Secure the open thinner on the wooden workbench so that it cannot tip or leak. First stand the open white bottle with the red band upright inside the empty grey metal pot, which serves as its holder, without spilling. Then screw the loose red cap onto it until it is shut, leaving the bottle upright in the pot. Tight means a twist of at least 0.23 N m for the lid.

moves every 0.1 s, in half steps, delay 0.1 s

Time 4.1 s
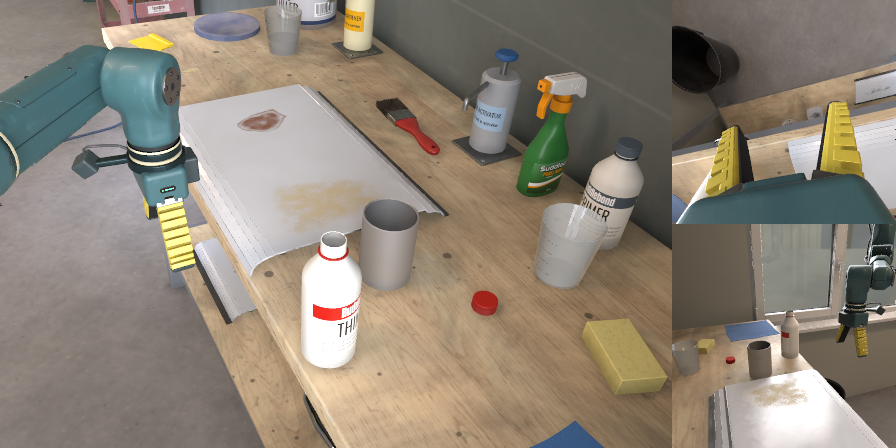C539 R448639414500600500454500589092e416569347

hold
R510490494
R528472487
R547454478
R561442470
R571436466
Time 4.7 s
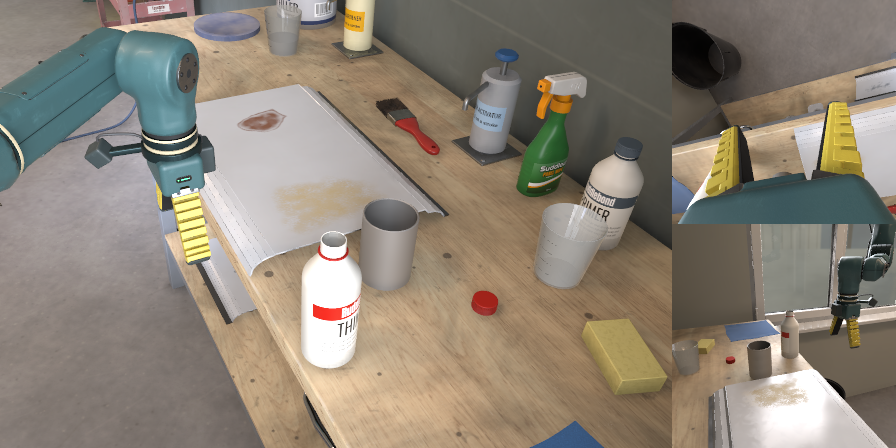C539 R457630409500600500455500589092e416569346

R573434466
R575434464
R577436462
R579440463
R581446463
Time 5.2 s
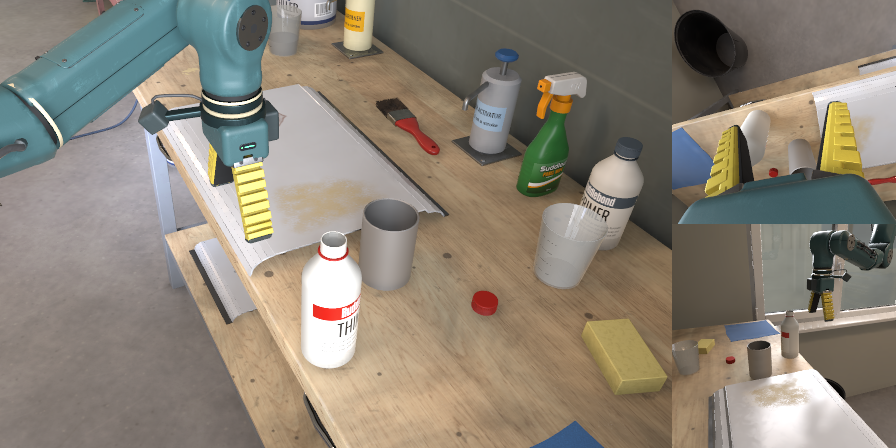C539 R478612399500600501454499589092e421567352

R587464459
R591484457
R579496463
R561500472
R537502483
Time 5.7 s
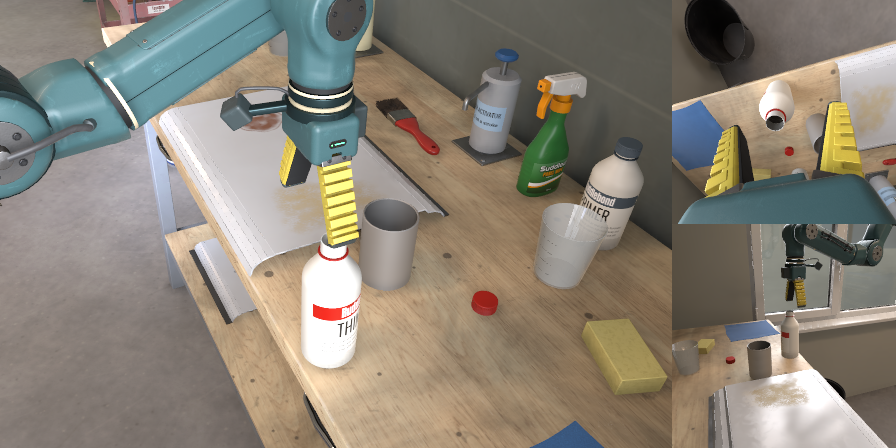C539 R500607389499600500454499589092e433565358

R514500492
hold
hold
hold
R502520500500500500460
R502540500500500500460
